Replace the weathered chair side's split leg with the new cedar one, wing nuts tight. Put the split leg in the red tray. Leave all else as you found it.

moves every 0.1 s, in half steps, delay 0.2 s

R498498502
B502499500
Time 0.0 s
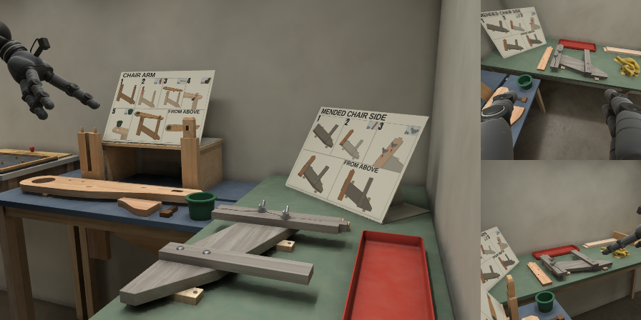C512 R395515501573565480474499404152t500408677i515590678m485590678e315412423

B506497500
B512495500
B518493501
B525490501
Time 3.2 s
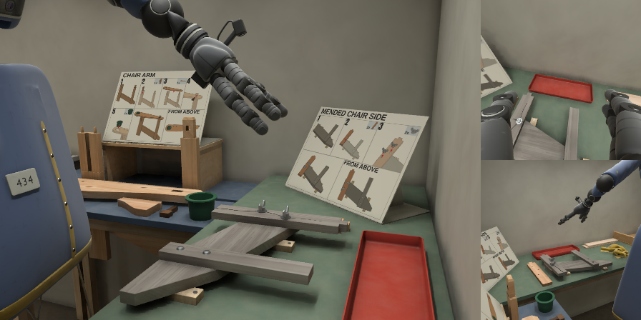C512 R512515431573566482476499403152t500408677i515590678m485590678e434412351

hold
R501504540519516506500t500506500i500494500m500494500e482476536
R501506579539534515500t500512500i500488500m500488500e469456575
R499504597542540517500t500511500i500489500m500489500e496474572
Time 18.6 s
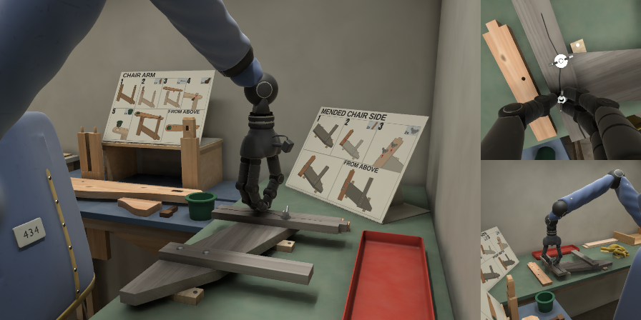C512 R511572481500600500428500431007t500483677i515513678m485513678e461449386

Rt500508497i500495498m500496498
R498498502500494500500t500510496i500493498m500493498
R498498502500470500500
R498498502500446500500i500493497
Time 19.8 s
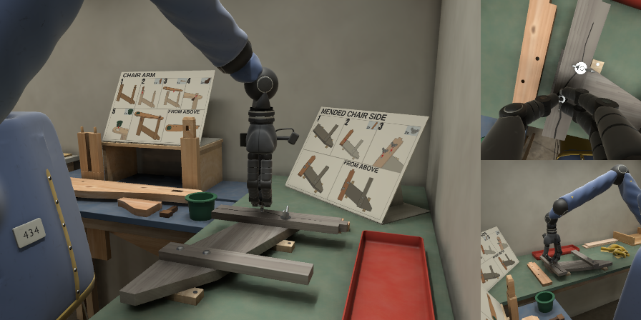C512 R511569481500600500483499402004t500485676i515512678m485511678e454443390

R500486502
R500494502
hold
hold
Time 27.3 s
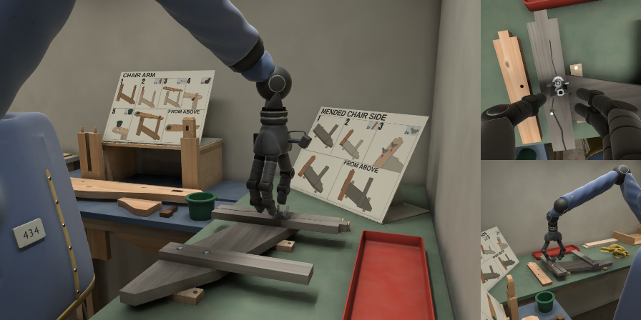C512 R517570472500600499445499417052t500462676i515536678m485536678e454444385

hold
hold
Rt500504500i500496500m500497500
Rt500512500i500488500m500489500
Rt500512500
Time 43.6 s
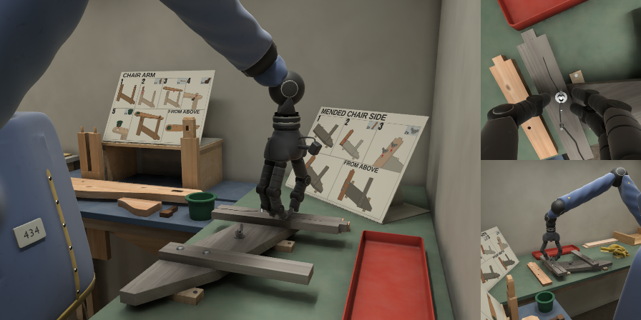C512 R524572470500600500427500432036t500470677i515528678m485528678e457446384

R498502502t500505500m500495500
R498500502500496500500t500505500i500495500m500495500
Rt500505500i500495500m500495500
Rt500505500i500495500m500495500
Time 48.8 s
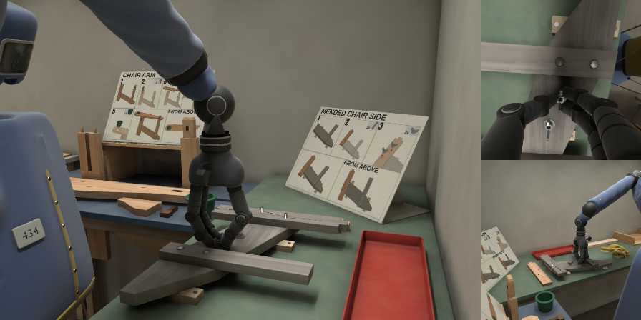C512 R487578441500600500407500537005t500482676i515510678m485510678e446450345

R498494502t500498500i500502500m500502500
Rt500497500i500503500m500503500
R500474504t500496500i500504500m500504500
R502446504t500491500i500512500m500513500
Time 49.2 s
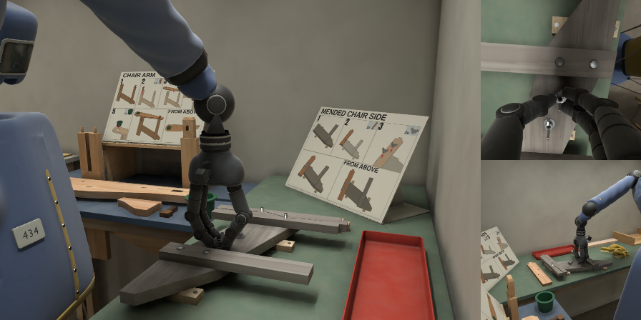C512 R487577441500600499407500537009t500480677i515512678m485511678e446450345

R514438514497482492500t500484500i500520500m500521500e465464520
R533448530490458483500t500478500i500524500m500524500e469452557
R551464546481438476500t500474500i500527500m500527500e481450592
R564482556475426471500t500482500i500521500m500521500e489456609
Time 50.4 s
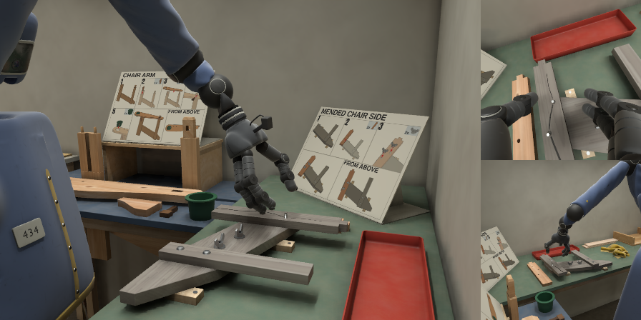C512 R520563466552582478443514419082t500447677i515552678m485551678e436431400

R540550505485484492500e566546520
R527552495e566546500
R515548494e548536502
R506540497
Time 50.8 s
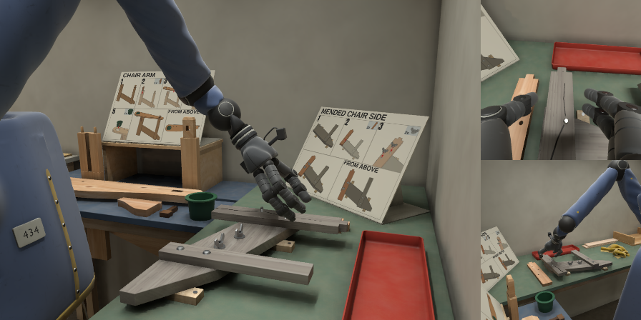C512 R532571470563574475463500407082t500447677i515552678m485551678e445438413

R502526500
R500510500
hold
hold
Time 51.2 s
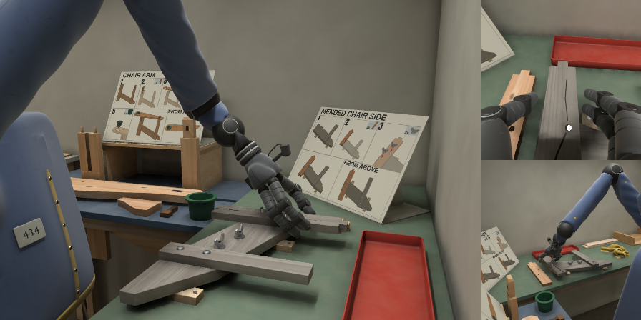C512 R533579469563573475463500407082t500447677i515552678m485551678e453443414

Rt500501500i500498500m500498500
Rt500505500i500495500m500495500
hold
Rt500505500i500495500m500495500
Rt500505500i500495500m500495500
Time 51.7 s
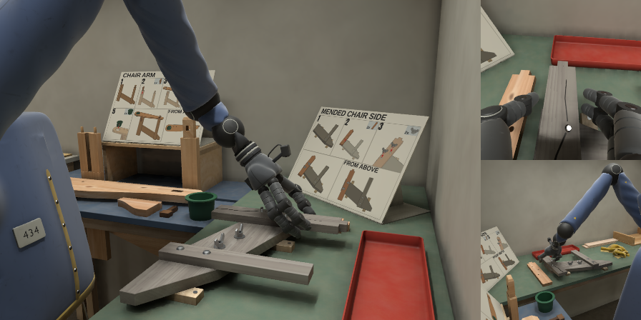C512 R533579469563573475463500407077t500449677i515549678m485549678e453444414

Rt500505500i500495500m500495500
Rt500505500i500495500m500495500
Rt500505500i500495500m500495500
Rt500505500i500495500m500495500
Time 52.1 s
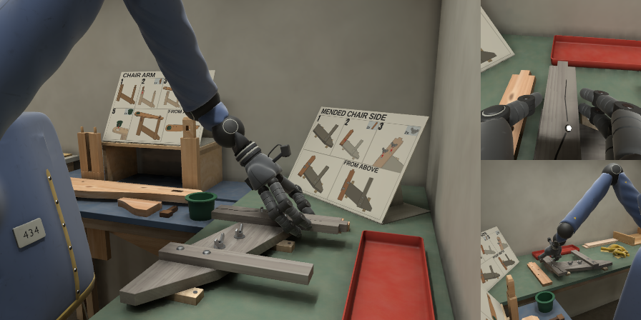C512 R533579469563573475463500407067t500455677i515544678m485544678e453444414

Rt500505500i500495500m500495500
Rt500506500i500495500m500495500
Rt500501500i500495500m500500499
Rt500507498i500495499m500494499
Rt500517495i500488497m500487497
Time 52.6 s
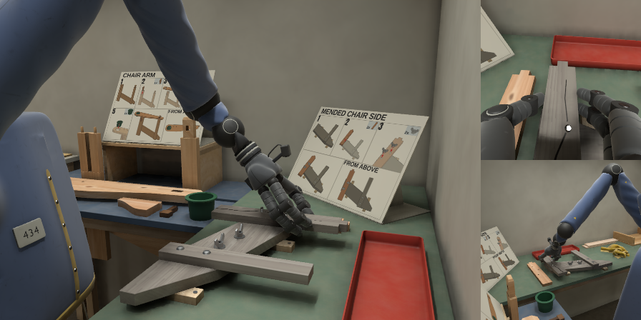C512 R533579469563573475463500407055t500461677i515537678m485538678e453444414

Rt500527491i500482495m500480495
R500490502i500481495m500480495
R498480502t500526492i500480495m500479495
R498470500
R498460500
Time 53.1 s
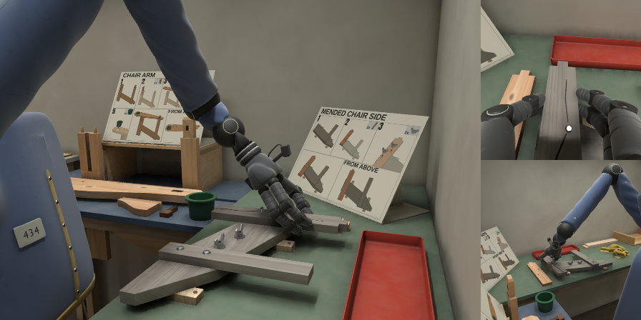C512 R534579469563573475463500407051t500463676i515536678m485537678e453443414

R498450502
R498442502e474478485
R498456502
R498480502500500502500
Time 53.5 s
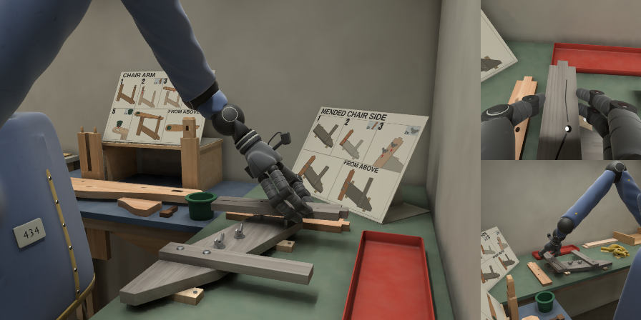C512 R534570469564573475463500407051t500463676i515536678m485537678e449440411

hold
hold
R517500478498474500500
R534500454498450498500e499496375
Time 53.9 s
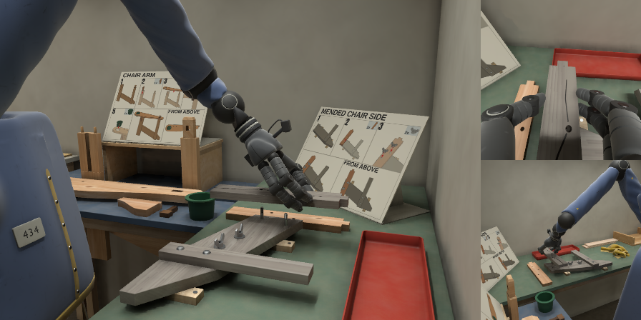C512 R534565469563573475463500407051t500463676i515536678m485537678e446438410

R539500440500444498500e494500348
R537500446502446500500e501518337
R536502452502446500500
R538500452500446500500
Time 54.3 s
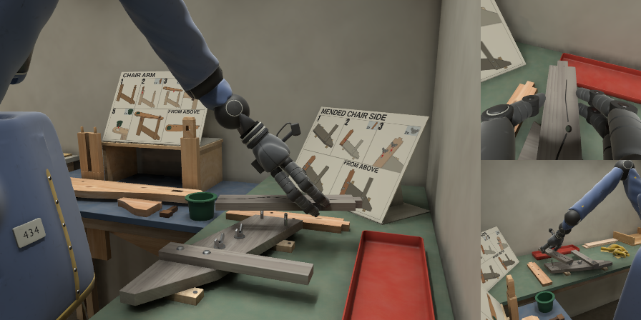C512 R540566462569572492490499400051t500463676i515536678m485537678e445437389

R538500448500446500500
R540500448502446498500e499572333
R543502447502444498500e496580344
R544502447500440500500e498586361
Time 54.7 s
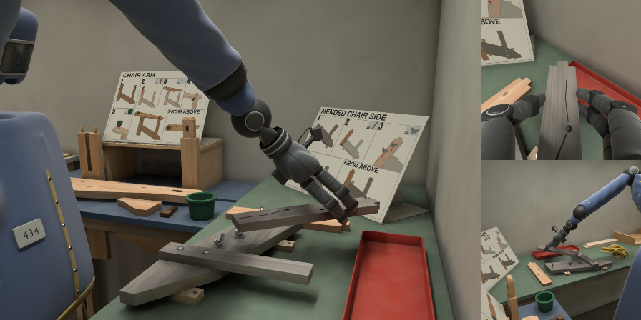C512 R548566453567573516525498403051t500463676i515536678m485537678e447446353

R547502443500438500500e502586383
R549502441502436498500e510590400
R549506443502438498500e521586426
R542522453502448500500e529572457
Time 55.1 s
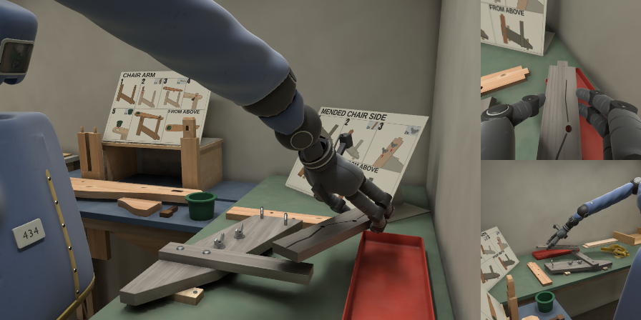C512 R559567440552572546568498426051t500463676i515536678m485537678e446462325

R532536466502460500500e534556482
R516526480502478500500
R505508493500492500500
R498496502
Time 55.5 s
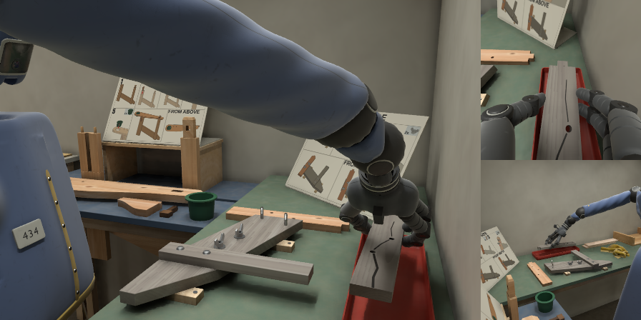C512 R567571431532572562589499455051t500463676i515536678m485537678e451477315

hold
hold
hold
R500496502
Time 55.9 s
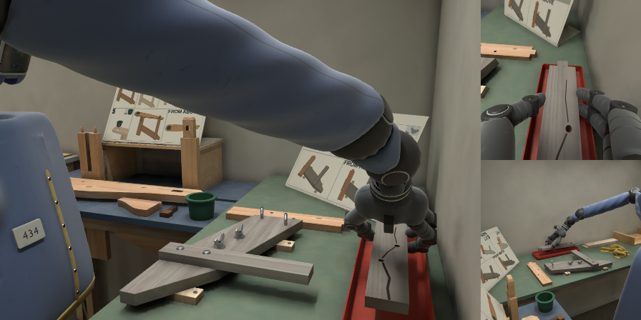C512 R568573429528571565592499461051t500463676i515536678m485537678e452478315

R502496502
hold
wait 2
R498524502
R496548502500502498500
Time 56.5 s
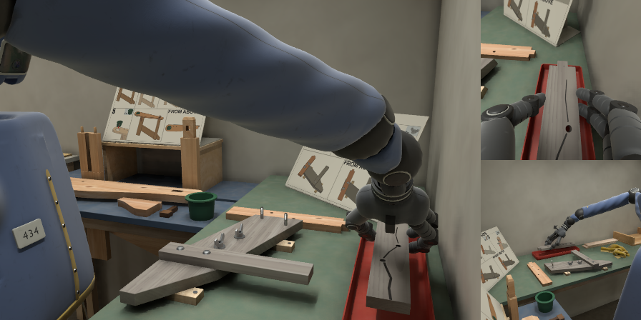C512 R568573429528571565592499461051t500463676i515536678m485537678e453478315

R498548502
R498528500500500500500
R496512504
hold
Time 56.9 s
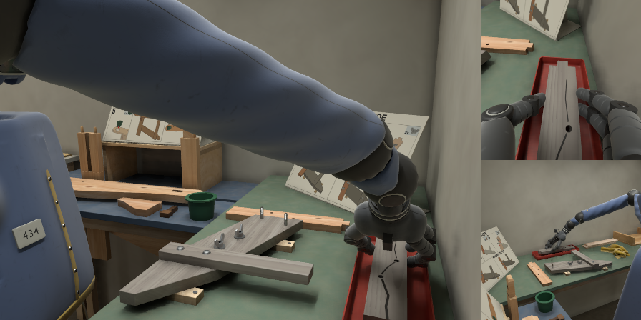C512 R568581429529571565592498461051t500463676i515536678m485537678e455482314

hold
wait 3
R498496500
hold
hold
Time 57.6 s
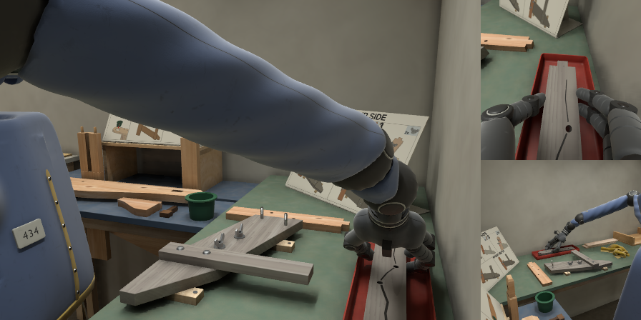C512 R568583430529571565592499461051t500463676i515536678m485537678e455483314

hold
Rt500513497i500490498m500489498
Rt500500499i500499500m500499500
Rt500499500i500501500m500501500
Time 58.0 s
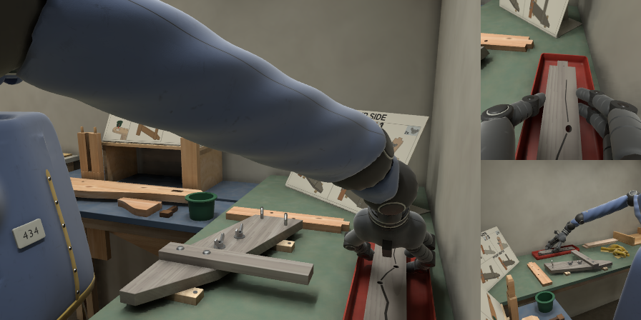C512 R568583429529571565592499461051t500463676i515536678m485537678e455483314

Rt500498500i500503500m500503500
Rt500498500i500504500m500504500
hold
Rt500497500m500504500
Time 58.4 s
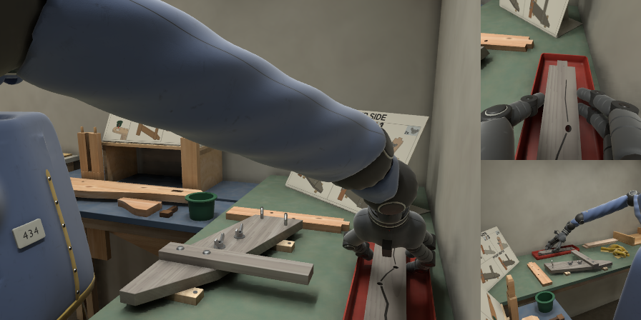C512 R568583429529571565592499461055t500461676i515538678m485538678e455483314

Rm500505499
Rt500496500
Rm500506500
R498488502m500507500
R498470502t500495501m500508500
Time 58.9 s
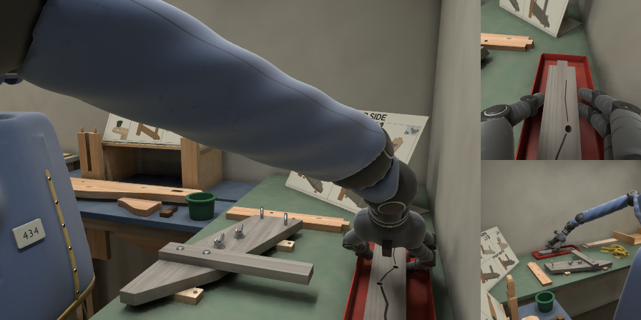C512 R568583429528571565592499461056t500461676i515541678m485538678e455483314

R498446502m500507500
R500424504t500500501m500500501e481472506
R490418515500504504500t500501500m500497500e480462514
R474428535496512514500m500496500
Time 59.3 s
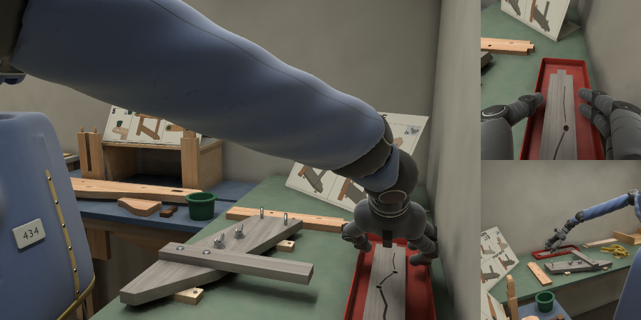C512 R568579429529571565592499461064t500457676i515541678m485545678e453481314

R457448557493522525500
R443474576492530533500
R436496585490536535500
R435498587490538535500
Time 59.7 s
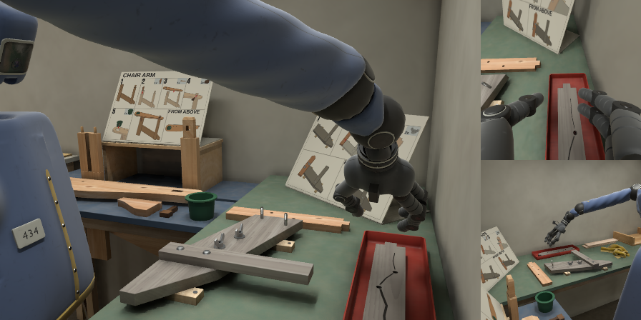C512 R563563436527575560588507452062t500457676i515541678m485542678e450470320

R433498587488538533500e519458581
R434498585488540531500e518458587
R433498587486542531500e520464591
R433500587487542529500e521470595
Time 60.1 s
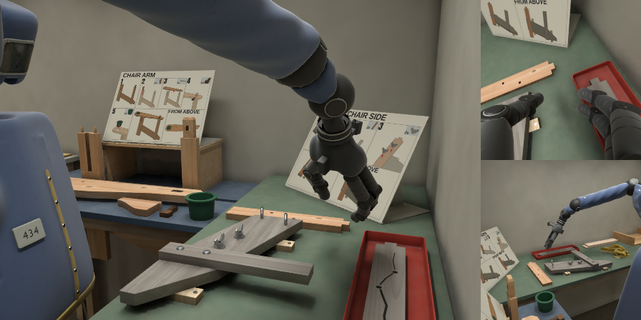C512 R548563454521586547566523429062t500457676i515541678m485542678e453461335

R435500589487542527500e520472601
R435498587485542524500
R436498585483544522500
R433500587483546522500
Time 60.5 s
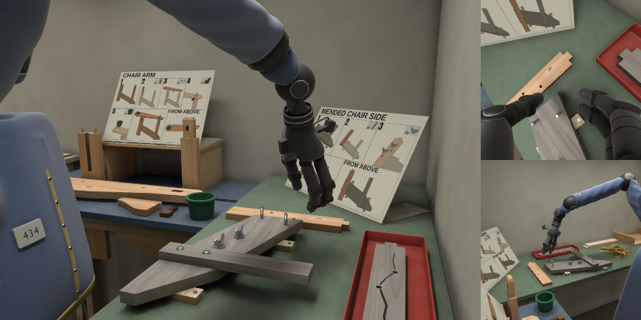C512 R535563470516593534538526411062t500457676i515541678m485542678e456453356

R433502587484546520500
R436500585482544518500
R433500587480546516500
R433500589478546514500e501496631
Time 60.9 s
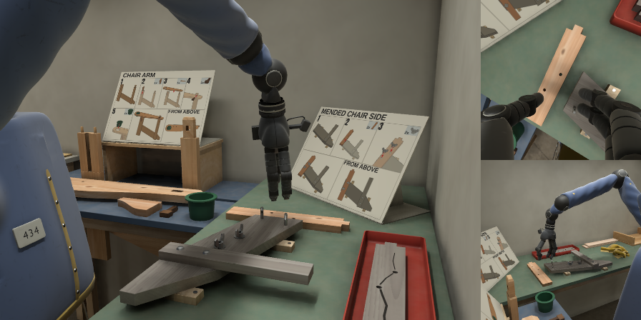C512 R521564488508598518501518402062t500457676i515541678m485542678e459449380

R448502568483534510500e496498604
R476500531492516503500
hold
R500498498
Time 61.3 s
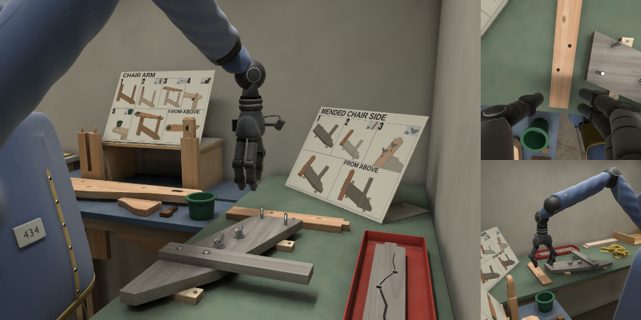C512 R505564507500600500464500407062t500457676i515541678m485542678e459448406

R498498500
R496512502t500494500i500506500m500505500
R494538501
R494556501
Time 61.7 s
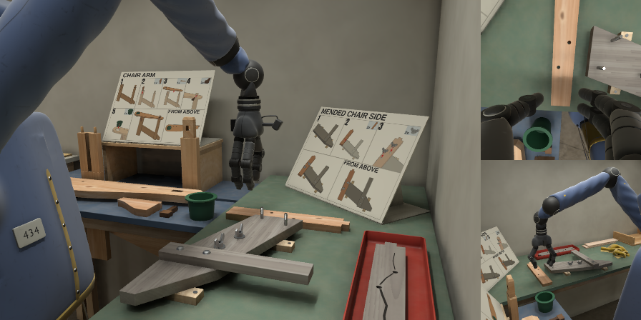C512 R505565507500600500462500407062t500457676i515541678m485542678e459448407

R494558501
R494554501
R496550502
R498544502
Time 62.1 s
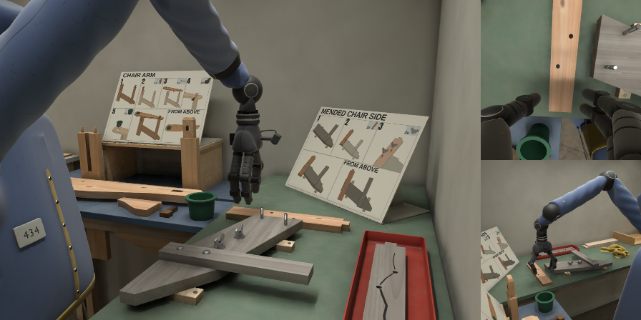C512 R504575508500600499463500407072t500452676i515546678m485546678e464453408

R498534502
R498520500
R498508500
hold
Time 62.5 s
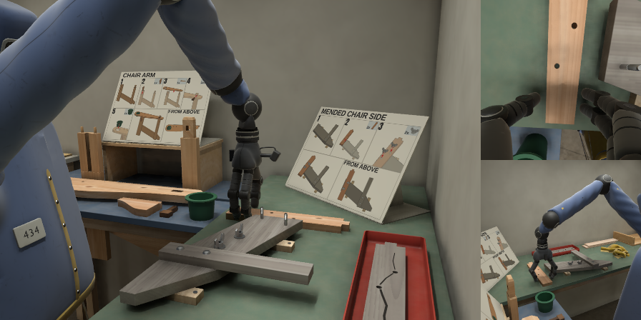C512 R503585508500600500463500407073t500451676i515546678m485547678e469458408

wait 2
Rt500505500i500495500m500495500
hold
Rt500505500i500495500m500495500
Rt500505500i500495500m500495500
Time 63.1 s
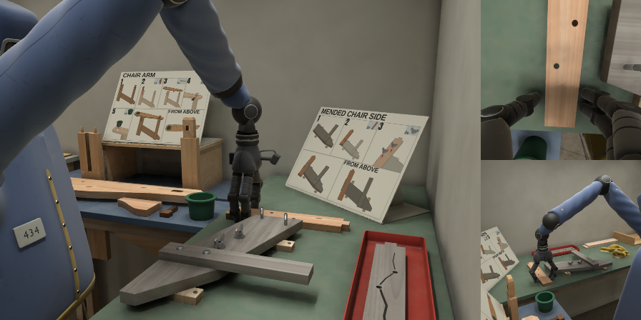C512 R503587508500600500463500407068t500454676i515544678m485545678e470458408

Rt500505500i500495500m500495500
Rt500505500i500495500m500495500
Rt500505500i500495500m500495500
Rt500501500i500499500m500499500
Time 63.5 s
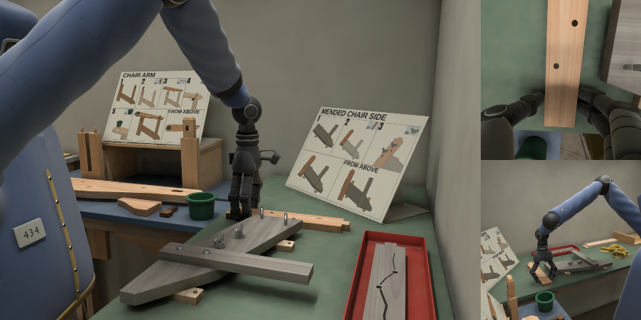C512 R503586508500600500463500407057t500460676i515539678m485539678e470458408

Rt500510498i500493499m500493499
Rt500519495i500486497m500486497
Rt500526492i500480495m500480495
hold
R498490502t500526493i500479495m500479495
R498476502
R498458502
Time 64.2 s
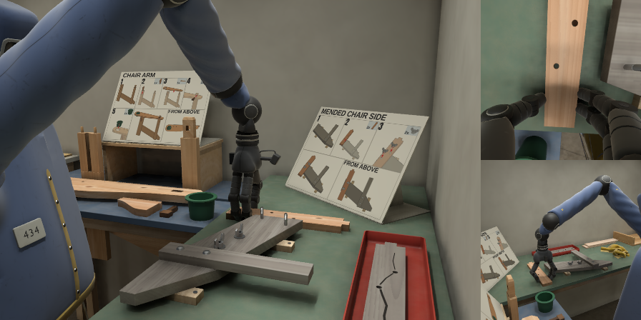C512 R503587508500600500463500407052t500463676i515537678m485537678e470458408

R498438500e472472495
R500426500e466466496
R500422502e466466498
R498442502e476476501
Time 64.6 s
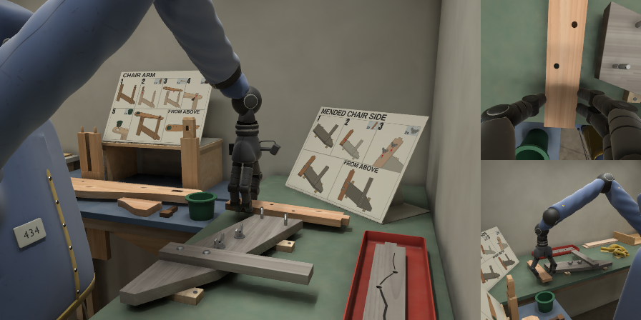C512 R503578508500600500463500407052t500463676i515537678m485537678e466454407

R498472502e490490503
Re498500504
hold
hold
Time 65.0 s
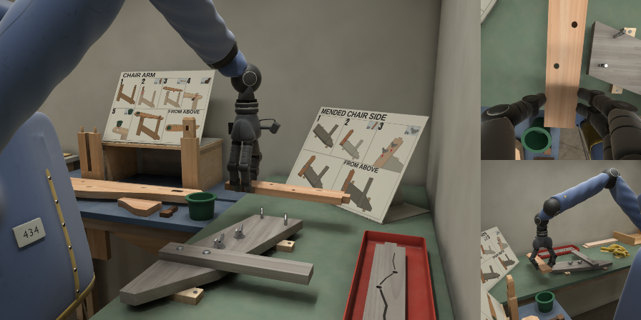C512 R503566508500600500463500407052t500463676i515537678m485537678e460449407

hold
hold
hold
R498498500
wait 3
R487500472
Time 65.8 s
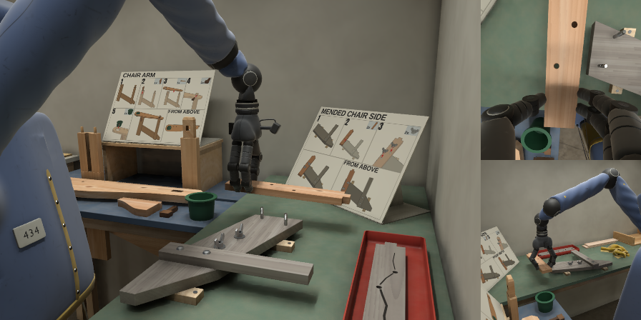C512 R503567507500600500463500407052t500463676i515537678m485537678e460449407

R477502441498500498500
R474500427498500496500
R474500429
R474500430498500498500e483488436
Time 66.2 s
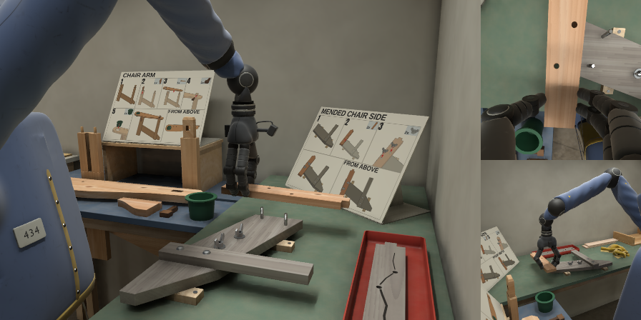C512 R500567499501600499463500407052t500463676i515537678m485537678e460448400

R475500437498500498500e480488443
R484498462
R495498489
hold
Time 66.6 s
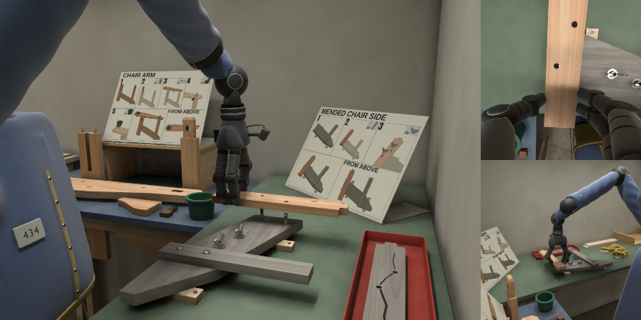C512 R495568484503600499463501407052t500463676i515537678m485537678e456445385

hold
hold
hold
R498500502496500500500
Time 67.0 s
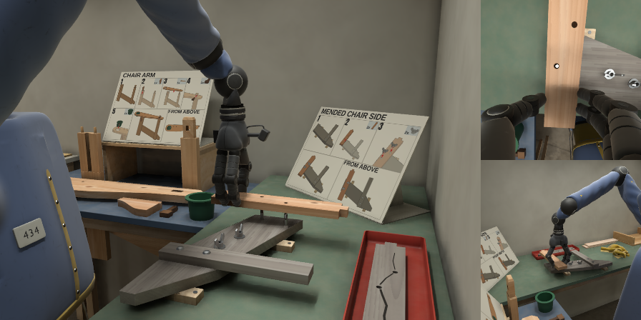C512 R496568484503600499463500407052t500463676i515537678m485537678e456445384

R498502502494500499500
R498502504
R498502502
R498504500
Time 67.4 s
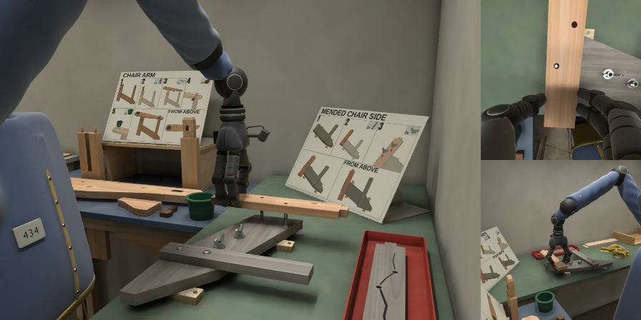C512 R495568484502600497463498407052t500463676i515537678m485537678e456445386

R500504502
R500506504
R498508504
R498504502
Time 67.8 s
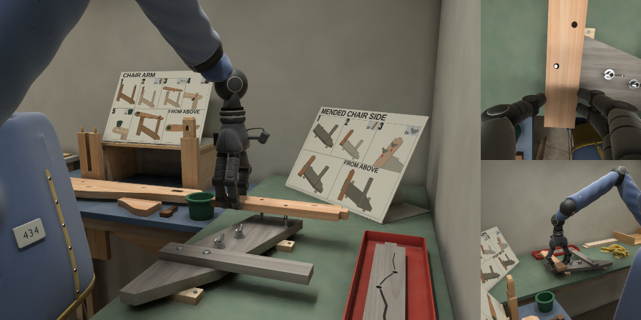C512 R496570484502600497463498407052t500463676i515537678m485537678e456445387

hold
hold
hold
R498514502
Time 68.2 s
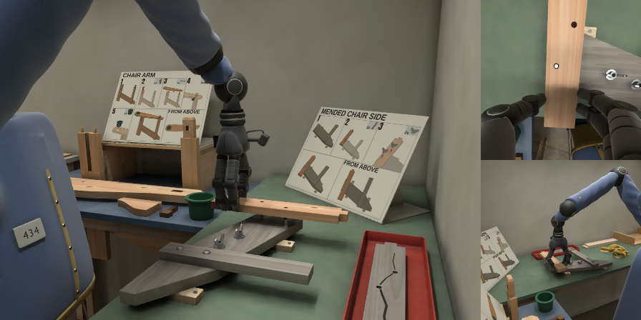C512 R495571484503600497463498407052t500463676i515537678m485537678e457446387

R498530502
R498530502
R500518500
R498508500
hold
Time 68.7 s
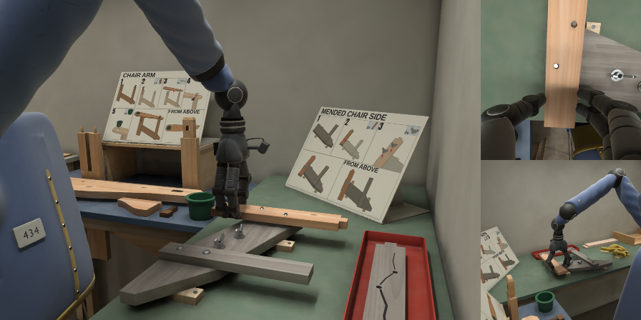C512 R495576484502600497463498407052t500463676i515537678m485537678e460448387

R498498502
hold
Rt500519495i500484496m500484497
Rt500507499i500494499m500495499
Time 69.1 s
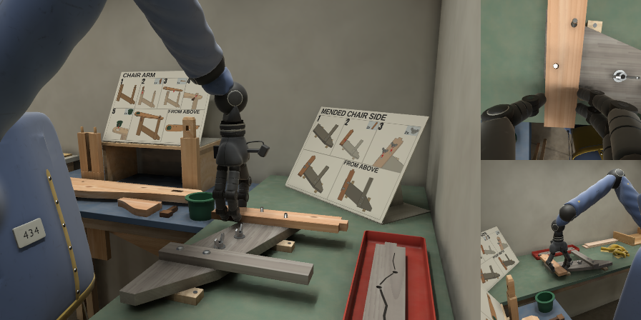C512 R495577484503600497463498407052t500463676i515537678m485537678e460449387

Rt500499500i500501500m500501500
Rt500498500i500502500m500502500
Rt500497500i500503500m500503500
Rt500497500i500504500m500504500
Rt500495500i500504500m500504500
hold
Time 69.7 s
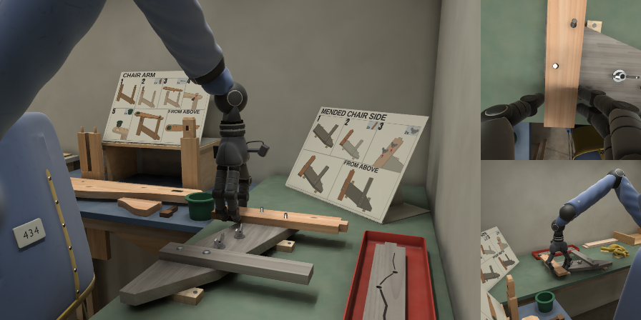C512 R495577484503600497463498407057t500460677i515539678m485539678e460449387

Rt500498500
hold
R498494502
R498466502
R498440498500504500500e471474491
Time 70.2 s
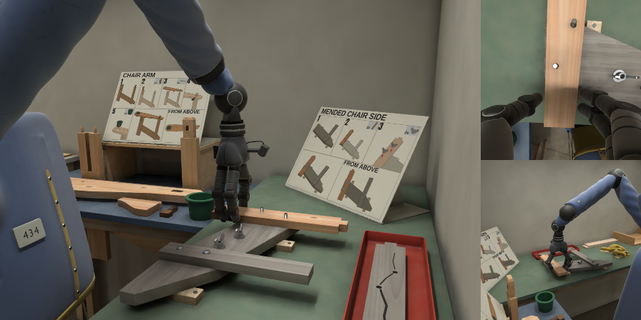C512 R495577484503600497463498407065t500455677i515543678m485543678e460449387

R500440482502530500500e475482471
R500456464504558500500e490500450
R502478450504576498500
R503494444502584500500
